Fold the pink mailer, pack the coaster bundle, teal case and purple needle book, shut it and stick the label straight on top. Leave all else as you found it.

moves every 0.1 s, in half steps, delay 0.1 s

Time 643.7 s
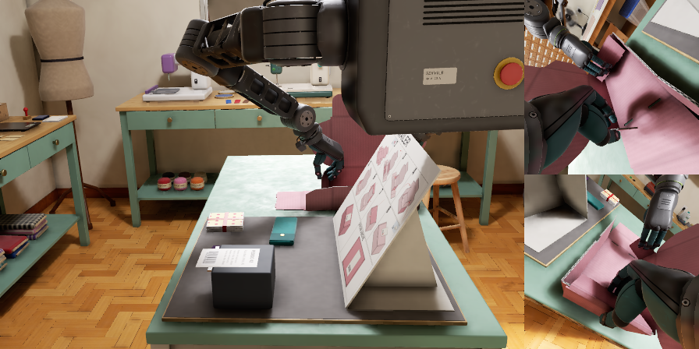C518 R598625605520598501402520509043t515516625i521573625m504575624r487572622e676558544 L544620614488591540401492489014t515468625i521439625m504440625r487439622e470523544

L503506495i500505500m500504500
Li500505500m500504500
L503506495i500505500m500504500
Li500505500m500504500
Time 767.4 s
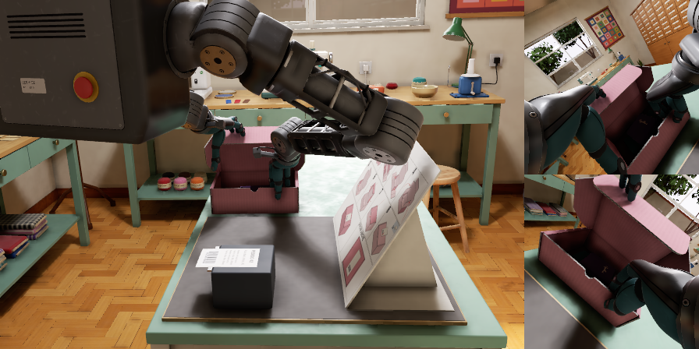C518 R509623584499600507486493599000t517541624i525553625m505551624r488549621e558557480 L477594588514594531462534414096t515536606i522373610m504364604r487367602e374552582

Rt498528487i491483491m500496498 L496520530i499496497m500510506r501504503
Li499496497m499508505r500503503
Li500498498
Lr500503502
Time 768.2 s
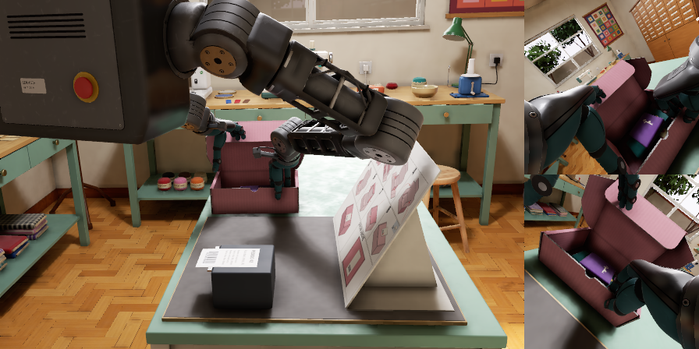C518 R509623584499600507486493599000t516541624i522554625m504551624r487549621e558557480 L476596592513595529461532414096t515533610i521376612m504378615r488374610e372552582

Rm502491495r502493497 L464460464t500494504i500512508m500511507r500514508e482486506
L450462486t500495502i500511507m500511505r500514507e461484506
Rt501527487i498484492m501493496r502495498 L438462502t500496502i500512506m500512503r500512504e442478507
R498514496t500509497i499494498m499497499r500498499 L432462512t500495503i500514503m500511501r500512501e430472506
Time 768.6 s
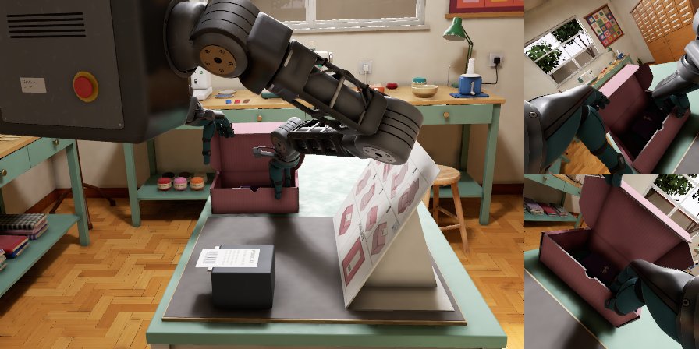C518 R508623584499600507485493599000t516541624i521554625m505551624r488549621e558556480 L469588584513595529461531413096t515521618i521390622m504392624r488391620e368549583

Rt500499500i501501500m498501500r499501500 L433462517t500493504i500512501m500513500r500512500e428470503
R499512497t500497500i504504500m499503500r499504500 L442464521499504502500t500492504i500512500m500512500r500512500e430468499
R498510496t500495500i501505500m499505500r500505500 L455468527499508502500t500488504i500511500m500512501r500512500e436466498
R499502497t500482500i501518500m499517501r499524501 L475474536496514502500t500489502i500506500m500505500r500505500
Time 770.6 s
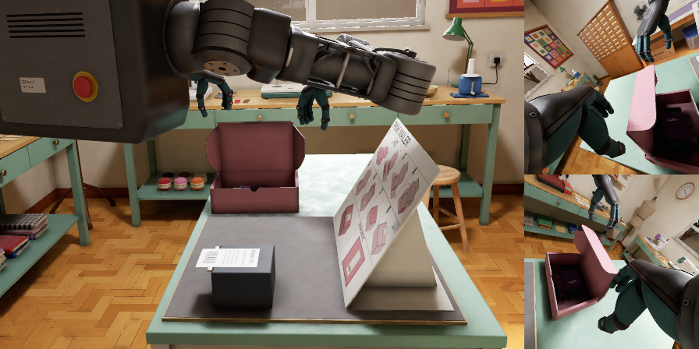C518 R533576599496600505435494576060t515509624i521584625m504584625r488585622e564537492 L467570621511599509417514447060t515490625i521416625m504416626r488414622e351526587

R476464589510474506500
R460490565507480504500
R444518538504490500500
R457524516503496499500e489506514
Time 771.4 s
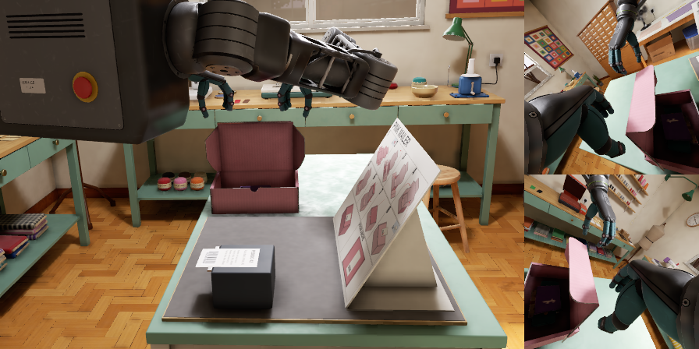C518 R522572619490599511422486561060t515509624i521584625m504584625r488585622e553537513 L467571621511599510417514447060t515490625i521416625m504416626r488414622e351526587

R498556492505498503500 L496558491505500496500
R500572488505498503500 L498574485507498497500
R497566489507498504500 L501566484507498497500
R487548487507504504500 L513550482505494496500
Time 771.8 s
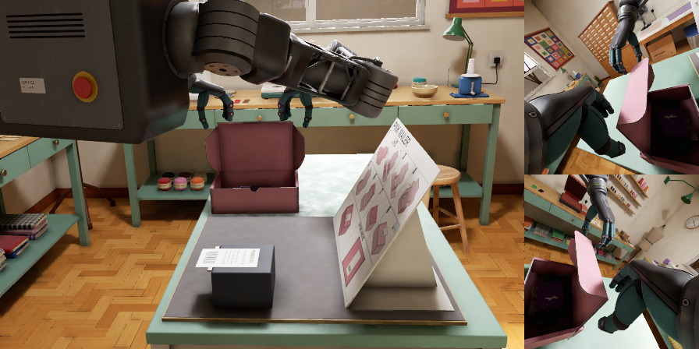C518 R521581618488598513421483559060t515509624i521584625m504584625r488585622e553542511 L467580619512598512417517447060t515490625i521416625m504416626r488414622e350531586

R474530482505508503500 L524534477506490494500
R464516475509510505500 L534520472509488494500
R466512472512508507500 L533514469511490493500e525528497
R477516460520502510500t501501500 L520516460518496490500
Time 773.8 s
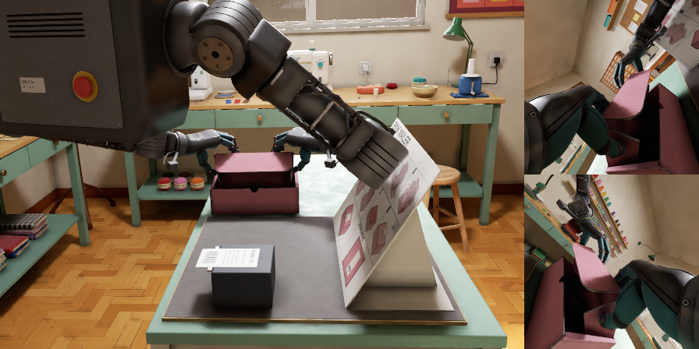C518 R515603596461575553426440530053t515514624i520583625m504580625r488578622e551566478 L472602596542575551424560474061t516491624i521415626m504416626r488414622e344560570

R520464498493512500500i501497500 L487474513487484502500t499498500
R529444499488518500500t500499500 L480460521479476504500i500502500
R528438501487520499500t501500500i500499500 L480460528475472506500
R518440502484520499500t501496500i500504500m500505500r500509500 L479464534477472507500t499500500i500500499
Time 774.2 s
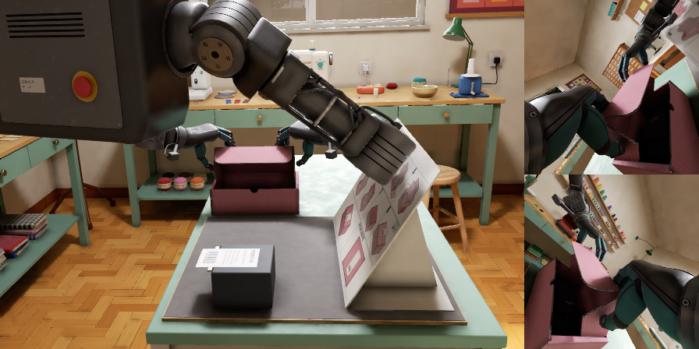C518 R518597596465578552428442538052t514514624i521581625m504579625r488576622e554562476 L470598599536580548427556462059t515490624i521416626m504416626r488414622e344557572

R511444502484520499500 L482470536477474507500t500501500
R506462501491514499500 L489480526485484505500
R502484501497506501500 Li500499500
Lt500501500
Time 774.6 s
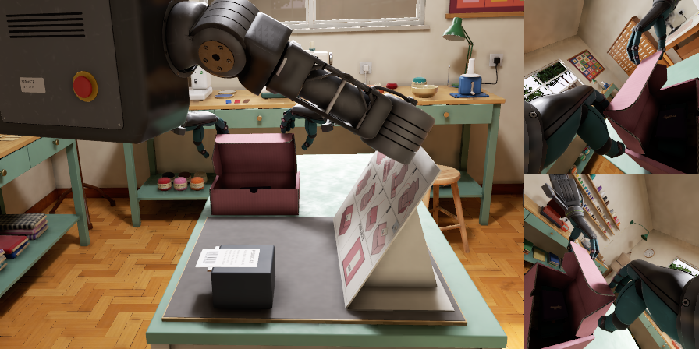C518 R521586596472583549434447553059t515510624i521585625m504584625r488584622e560553473 L466592605526588541433546442059t515490624i521416625m504416626r488414622e345553575

hold
hold
R500496500498502499500 L498498503497498501500
R501488498496504500500 L495496509493496503500t500494500i500507500m500506500r500506500
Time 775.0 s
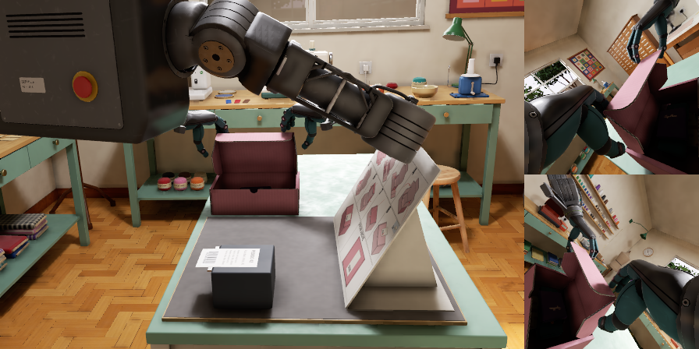C518 R521586596472583549434447553060t515510624i521585625m504584625r488585622e560553473 L466592605525588541433546442060t515490624i521416625m504416626r488414622e345553575

R503470499491512499500 L499494521490500508500t500488500i500513500m500512500r500512500
R503456502488518500500 L504498531485508512500m500512500r500512500
R499456502487522499500 L510504534482518517500t500493500i500503500m500504499
R492466498484522499500 L512508533481524519500t501492499i499504500m500503499r500506500
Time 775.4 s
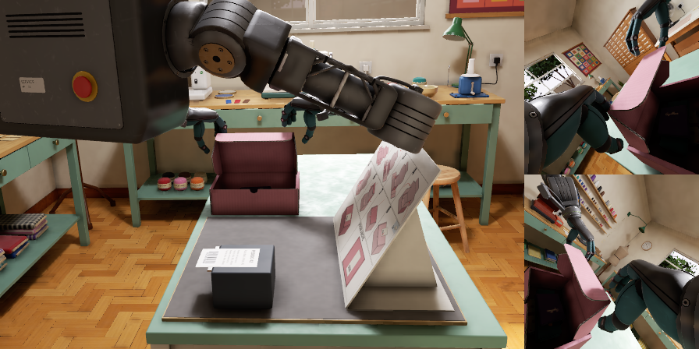C518 R522581596476586546438450561060t515510624i521585625m504584625r488585622e563548473 L465592608521592534430538440040t515481625i521427625m504426626r488424622e346550578

R484476495484522499500 L513508532483526520500t500498500i500503500m500504500
R482482496486522501500 L516510531483526520500i500502500m500502500
R477488495486522501500 L516512531481528519500t501487497i500507498m500504499
R475492494484522499500 L515512533481528519500t499500500i499500500m499500500
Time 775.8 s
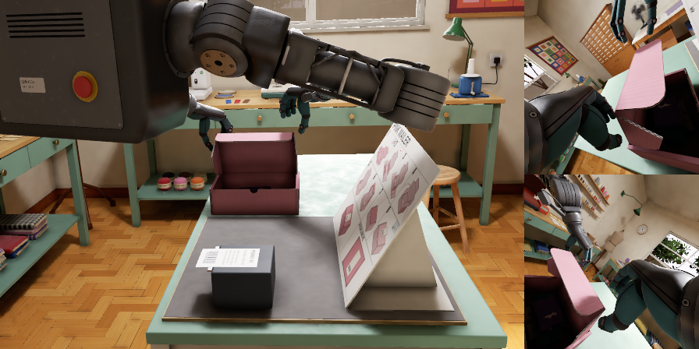C518 R520575595484590540449458575060t515510624i521585625m504584625r488585622e566540473 L468594615512597519416520450032t515477624i521430625m504430625r488430622e351541583

R471494494484522499500 L513510532484526518500t501490498i500505499m500503499e547458522
R470496496484524499500 L514510530484526518500t499506501i500498501m500500501
R466500498484524499500 L516510531483528520500
R462504500486522501500 L516512531481528519500
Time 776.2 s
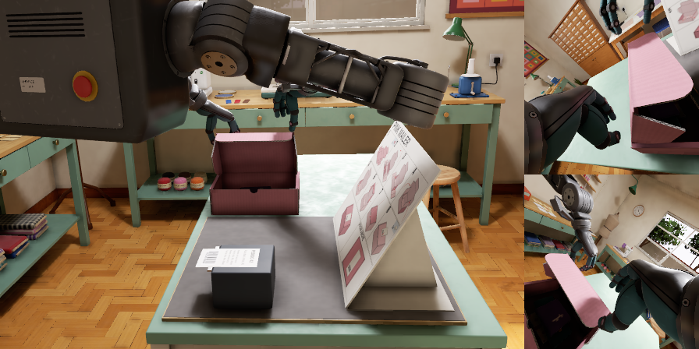C518 R514574594491595531461468586060t515510624i521585625m504584625r488585622e566540476 L470596621501600506406503466022t516470623i521433624m504431625r488430622e360532588

R455508501486522501500 L517512529481526519500t500503501
R450512502484522499500e481524550 L518520525484526518500
R446514504484522499500 L521540515489520514500
R446516507484522499500 L526562507493512507500
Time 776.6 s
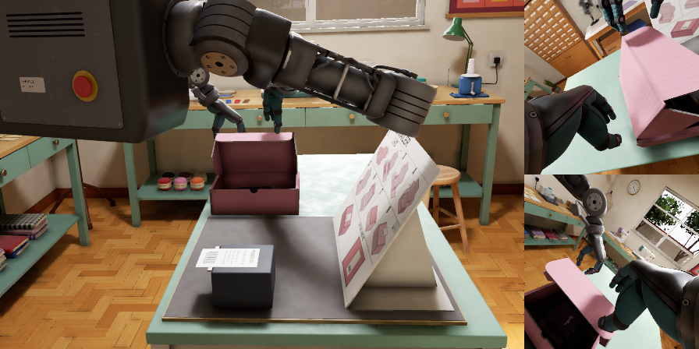C518 R505576593495598521476478595060t515510624i521585625m504584625r488585622e563545484 L473599627487599494402486485030t515476624i521431625m504431625r488430622e376533589

R443518505484522499500 L524576496
R443518505485522498500 L521576489
R445516506487522499500 L512558484e521522489
R449516506487520499500 L504538482
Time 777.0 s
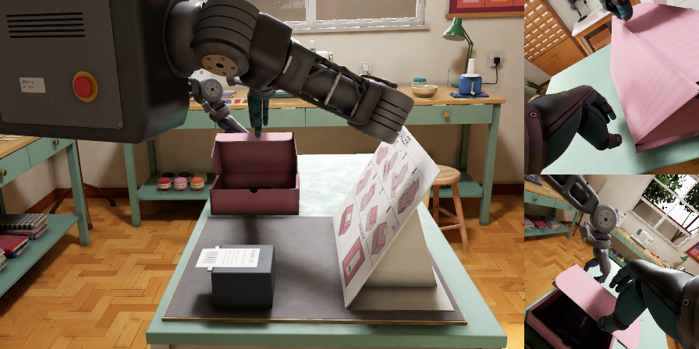C518 R494580594499599511491489599060t515510624i521585625m504584625r488585622e556551496 L478613627484598491402483491030t515476625i521431625m504431625r488430622e388540586

R467510503491514499500 L498516487
L499506494
hold
hold
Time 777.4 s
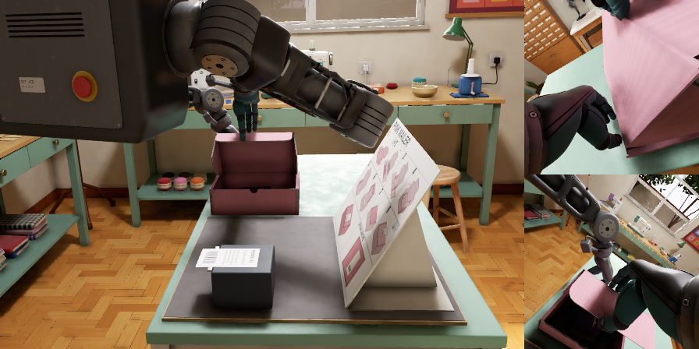C518 R487582594500600504502496600060t515510624i521585625m504585625r488585622e550554504 L478618624484598491402483491030t515476625i521431625m504431625r488430622e388541585

hold
hold
hold
L499498502
hold
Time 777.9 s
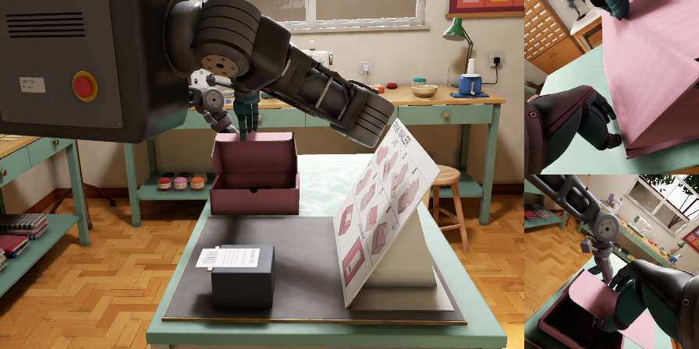C518 R487582594500600505502495600060t515510624i521585625m504585625r488585622e550554504 L478618624484598491402483491030t515476625i521431625m504431626r488430622e388541585

hold
hold
R499518497500504500500 L504502493500506500500
R500538493504508500500 L508502491500510500500
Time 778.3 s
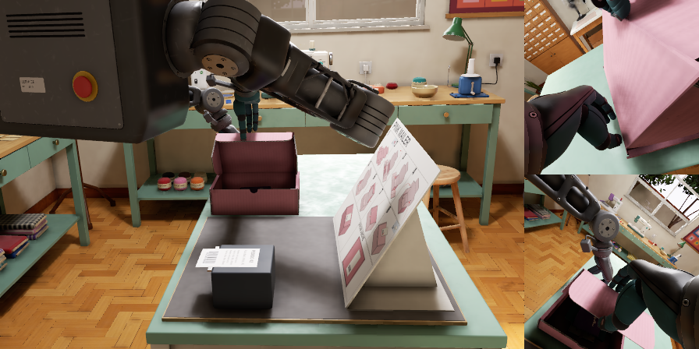C518 R487582594500600505502495600060t515510624i521585625m504585625r488585622e550554504 L478618624484598491402483491030t515476625i521431625m504431625r488430622e388541585

R498550485516506501500 L508502491
R498554473529504499500i500498500 L503500495
R497554467535502496500i500497500m500497500
R497556467535500496500i500495500m500496500
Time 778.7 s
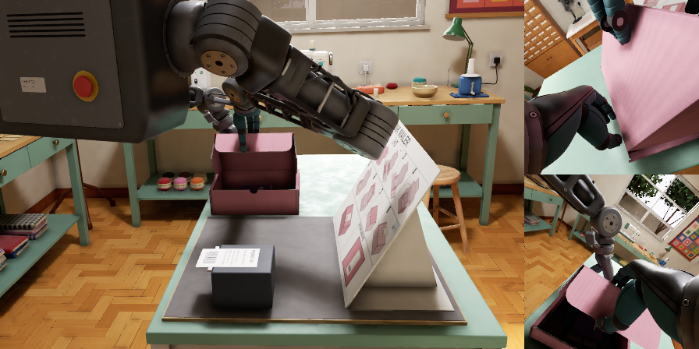C518 R487589592501598521506479598064t515508624i521588625m504588625r488586622e551559497 L480618623483598492402483495030t515476625i521431625m504431625r488430622e390542585

R496558479527498498500m500495499r500498500e501522444
R498550496519498500500i499496500e496518469
R499542516504500500500i499497500m500496499e489512498
R501540524494500501500m501498500
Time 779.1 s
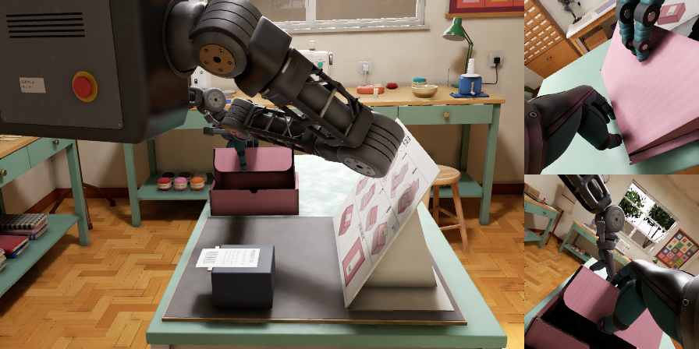C518 R487600590502593537505463593061t515508624i521584625m504584624r488585622e551564486 L480618623483598492402483495030t515476625i521431625m504431625r488430622e390542585

R500524519493500500500t500503501m501498501
R500512507
Rt500504501m500500501
Ri501499500
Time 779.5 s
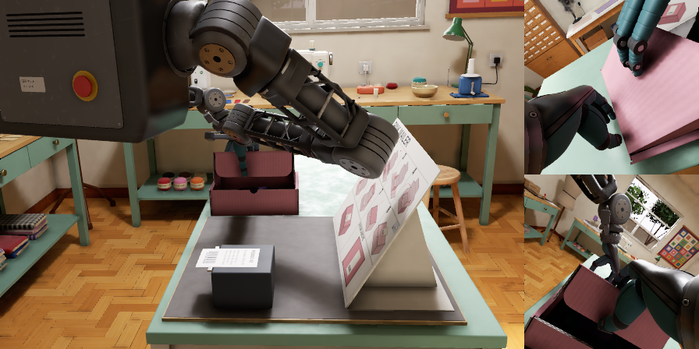C518 R487604593502594534505466594060t515508625i520583625m505583625r488585622e549565488 L480618623483598492402483495030t515476625i521431625m504431625r488430622e390541585

R500504500t500504500i501500501
R499514497499498502500
R499526494m499500500
R497532489496498500500t501503499
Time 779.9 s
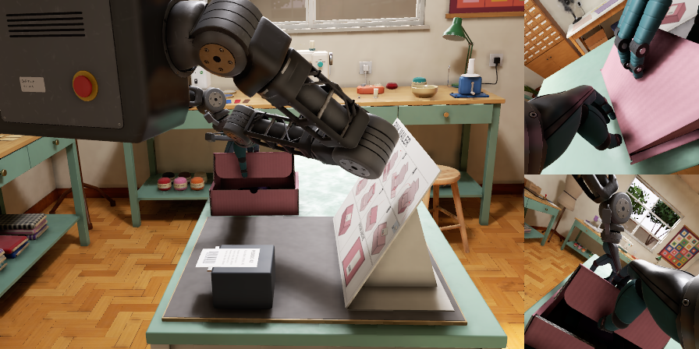C518 R487605593501594534504466594060t514509625i521584626m504584626r488585622e549565488 L480618623483598492402483495030t515476625i521431625m504431625r488430622e390541585

R498530487491498499500
R499520490i500499499
Rm500499500
Rt500504500
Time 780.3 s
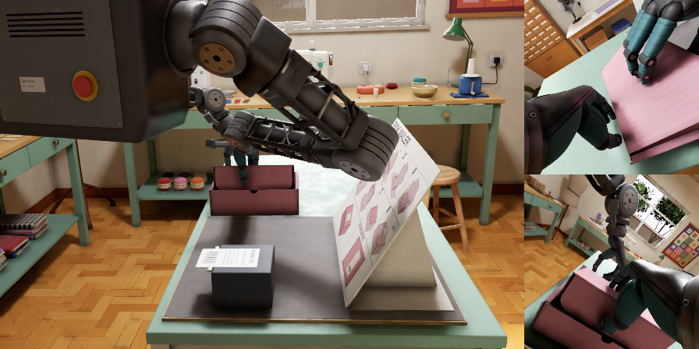C518 R487609591501595531503469595061t515508624i521585626m504585625r488585622e549566487 L480618623483598492402483495030t515476625i521431625m504431625r488430622e390541585

hold
Rt500505500i500498500 L498500499
R499492494506500501500 L494500494500498500500
R500480493512498500500m501498500 L491500492500496500500
R500474500507498500500 L493500493500496500500
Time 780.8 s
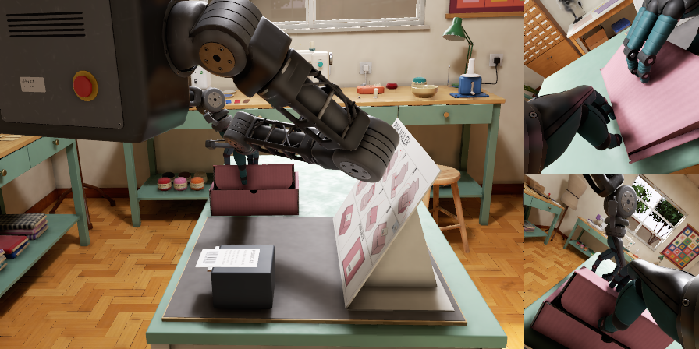C518 R487608590501594534503466594060t515510624i521584625m504585625r488585622e549566486 L479618622484598492402483494030t515476625i521431625m504431625r488430622e389541585

R501474514498500499500
R499482516i500501500m500501500
hold
Rt501502501
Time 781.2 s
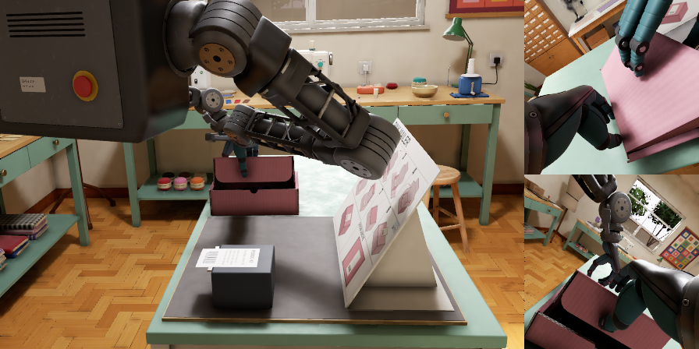C518 R487604592501594534503466594058t515511624i521583625m504584625r488585622e550565486 L478618622484598492402483493030t515476625i521431625m504431625r488430622e387541585

Rt501501501
R501502503
R501512506499500502500
R500522507496498502500 Li501500501
R498528499494498501500
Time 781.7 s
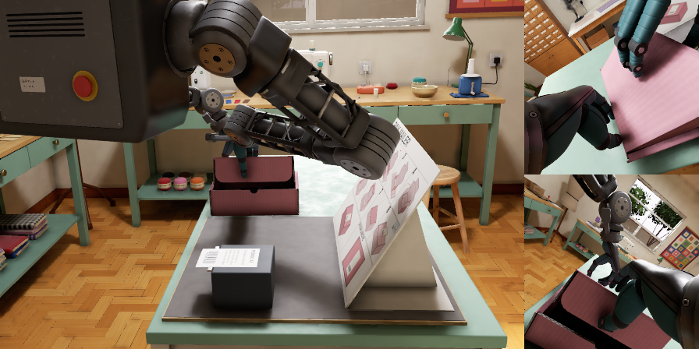C518 R487605592501594533503467594060t515509625i521584625m504584625r488585622e549565487 L478618622484598492402483493030t515476625i521431625m504431626r488430622e387541585

R498528487494500499500t500502500e501500498
R499522486 Li501501500
Rm500498500
Rt500503499 Li501501499
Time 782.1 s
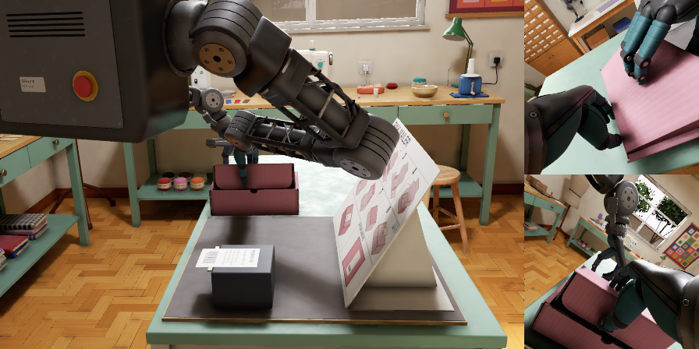C518 R487609591501595530502470595063t515508625i521586625m504587625r488585622e549565487 L478618622484598492402483493030t515476625i521431626m504431625r488430622e387541585

Rm500497500
Rt500504499i500498501m499496500
hold
R499508497494500501500t500505500i500497501m499495500
R500512496487500502500m500495500
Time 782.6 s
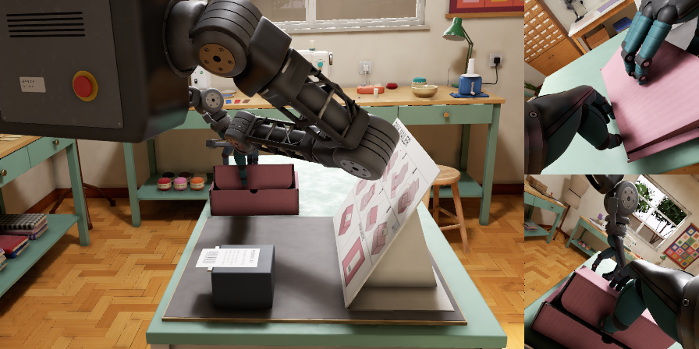C518 R487609591501595531502469595063t515508624i521586626m504586625r488585622e549565487 L478618622484598492402483493030t515476625i522431625m504431626r488430622e387541585

R500514496483500501500 Li500501500
R500512496t500505500
Ri500498499
Rm500495500
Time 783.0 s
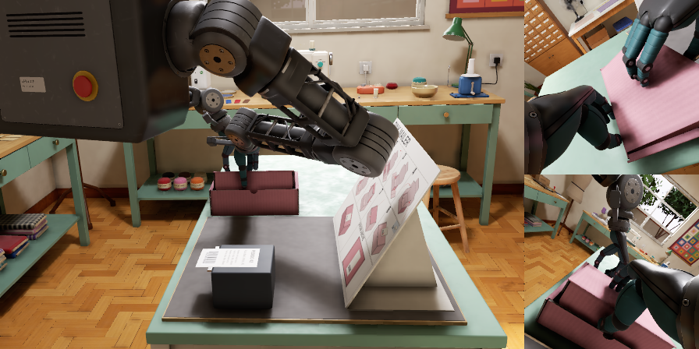C518 R487611590500597524502476597061t515508624i521584626m504585625r488585622e549564489 L478618622484598492402483493030t515476625i521431625m504431625r488430622e387541585

Li499500500
R499506494496500500500t500506501i500499500 L494486501
R498506487491500499500 L484450511
R497506482487500502500i499500500 L470424514501498498500i501500500
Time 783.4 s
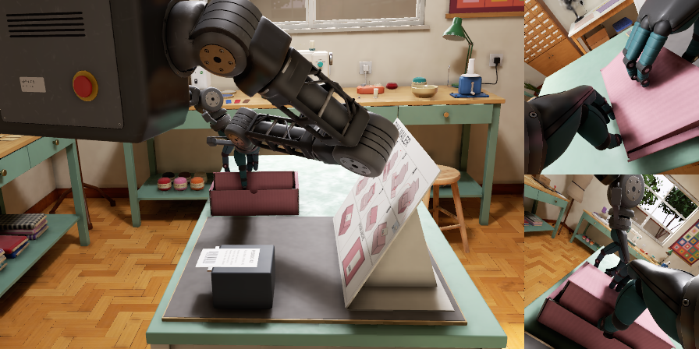C518 R487611590501597523502477597061t515509624i521584625m504586626r488585622e549564489 L478616622484598492402483493030t515476625i520431625m504431626r488430622e386541585

R498504480485500502500t500505500m501493500 L454426498501500491500e417464520
R498506480483500501500 L439450470504502482500
R499510486481500500500t500498499i500501500 L429474447505504473500
R498514492481500500500t500496499i501501500m500495499 L425488435505506465500
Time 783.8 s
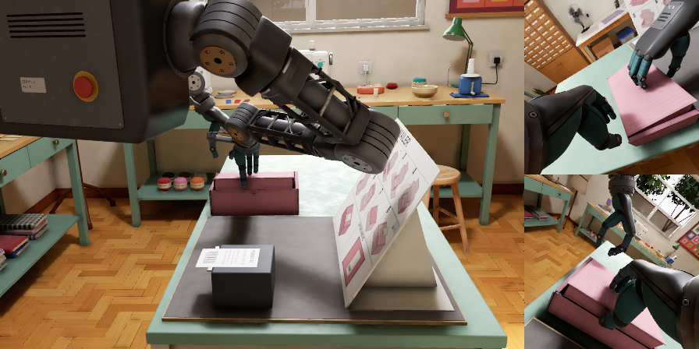C518 R487611586500599513502487599054t515514625i520583625m504583626r488585622e550563489 L468603620492600495401492493030t515476625i521431625m504431626r488430622e370535588

R499516497480500502500m500496499 L427496432506508464500
R499518497478500501500t500497500 L435498427504508463500
R498518499478500501500 L450498417499508464500e399512454
R500514500481500500500m500499500 L465498408495508466500
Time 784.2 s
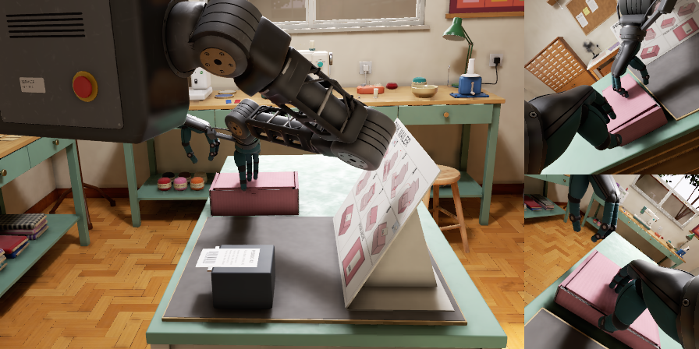C518 R486614585500600500502500600058t515510624i521584625m504581625r488585622e549563493 L455602605518598499402518498030t515476625i521431625m504431625r488430622e342538581

Rm500501500 L479500400491508469500
R501492498t500511500i500490500m500491500r500491500 L489502392487510468500
R504458498t500513500i500487500m500488500r500488500e512480507 L495502389485510467500
R510436506500492500500t500512500i500488500r500488500 L494500391487510468500
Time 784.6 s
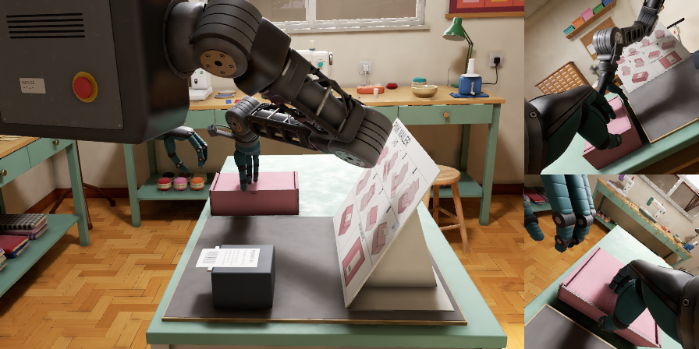C518 R486614585500600493502507600049t515514624i521580625m504576625r488580622e548562496 L452601583540591491409541502030t515476625i521431625m504431625r488430622e328542571

R526448518502480501500t500510500i500489500m500489500r500488500 L495500394487510468500
R536476525502470501500t500509500i500489500m500491500r500488500 L496502392487510468500
R544488527503466502500t500509500i500490500m500496500r500493500 L496504387487510468500
R545490530504464500500t500505500i500495500m500496500r500494500 L495504389487510471500e481560416
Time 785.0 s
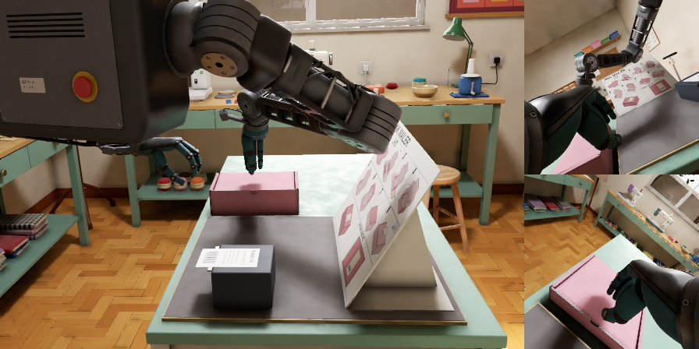C518 R492605589500600494486506599022t515527624i521565625m504563625r488565622e552556497 L452600561559578480421561503030t515476625i521431625m504431625r488430622e321553558

R548492529504464500500t500504500i500497500 L494506391486508473500e486552419
R545492530503464502500t500501500i500501500m499500500 L496508392487506476500
R546494528503466502500t500506498i500496499m500499499 L497512390487506483500
R545492530504466500500t500502500i500499500m500499500 L498516388487504487500
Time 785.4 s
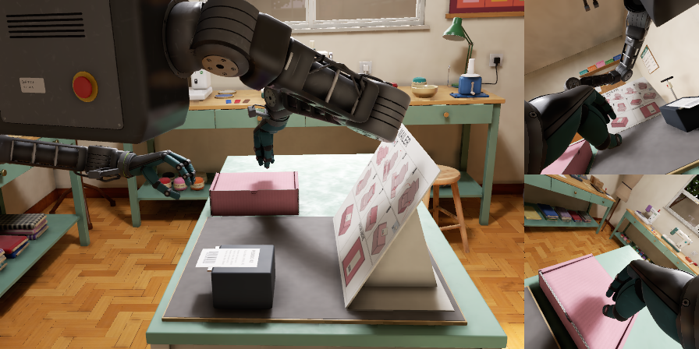C518 R501603595500600497461503592015t515531624i521562625m504561625r488561622e556551497 L452601538571564470433575501030t515476625i521431625m504431625r488430622e318565541

R545492530503464499500t500505499i500497500m500498500 L497518390487502490500e498526431
R545490530502464501500t501510497i500495498m500497499 L497518390487502490500
R545492530503464502500t500499500i500501500m500500501 L499516391488502493500
R546492528504464500500 L499516391486502492500
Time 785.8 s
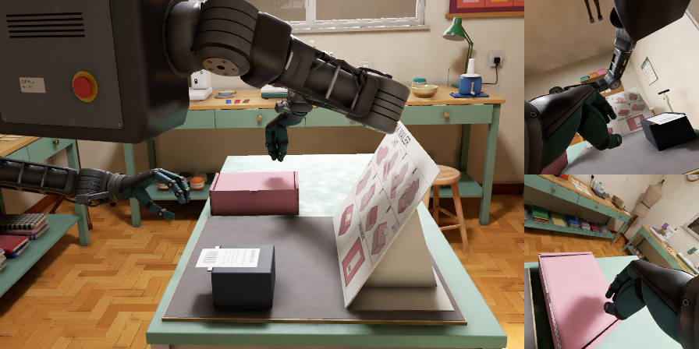C518 R510601602499600499440501580004t516539622i521557624m504559624r488561622e556547500 L452604515575555464439579495030t515476625i521431625m504431625r488430622e318571525

R544494527504464500500t499494502m500502501 L497516390486504492500e506514429
R536494525504470500500 L497518390486504492500e510512431
R521496515502482501500 L500518392488502493500e512510430
L510522403490502494500e522516434
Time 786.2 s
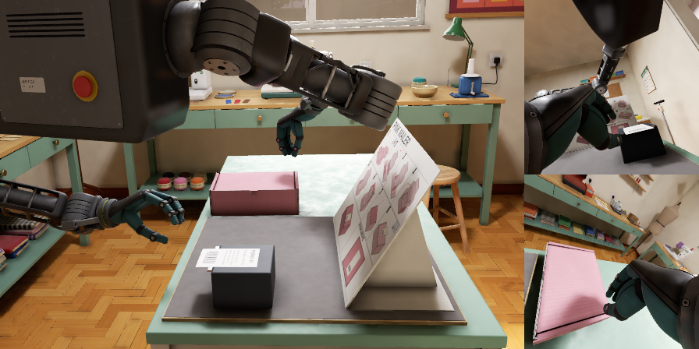C518 R519600608498600501423498564012t515534624i521560625m504560625r488561622e554547505 L453607492578547458444582488030t515476625i521431625m504431625r488430622e319574509

L536534430491502495500e544532452
L550538465e554538472
L535524489e536524491
hold
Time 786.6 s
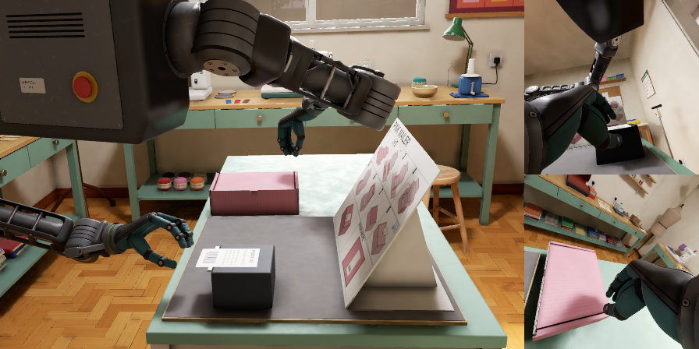C518 R519600608498600501422498563012t515534624i521560625m504561625r488561622e553547506 L460613480579542455447584485030t515476625i521431625m504431625r488430622e327579499

hold
hold
L519498500
L534500498
